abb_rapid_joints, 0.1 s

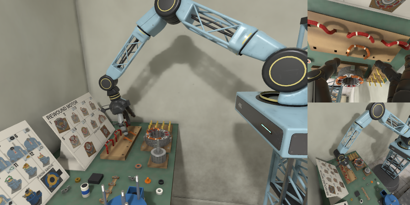R joints 31 56 17 86 -28 56 84, 696 -283 857, -26 -7 -96, 10 -99 5, 102, tips 0 -66 176, 30 125 156, 0 60 178, -30 120 161. Torso joints 564. Base. Camera 438 639 1292, 10 -95 -30, -99 -10 -4
MoveAbsJ [31.4,56.1,16.7,86.3,-28.0,55.6,83.7], vmax, fine, tool0;
g_MoveTo 102.1;
Set_thumb [0.0,-65.6,176.0];
Set_index [30.3,124.8,156.4];
Set_middle [0.0,59.8,178.0];
Set_ring [-30.3,119.9,161.3];
Set_torso [563.6];
Set_base [0.0,0.0,0.0];

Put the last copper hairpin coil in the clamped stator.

MoveAbsJ [32.2,59.2,17.3,81.3,-24.2,60.6,87.4], vmax, fine, tool0;
g_MoveTo 100.0;
Set_thumb [0.0,-62.5,176.1];
Set_index [30.3,124.5,156.9];
Set_middle [0.0,60.2,178.0];
Set_ring [-30.3,123.6,157.4];
Set_base [0.1,0.0,0.0];
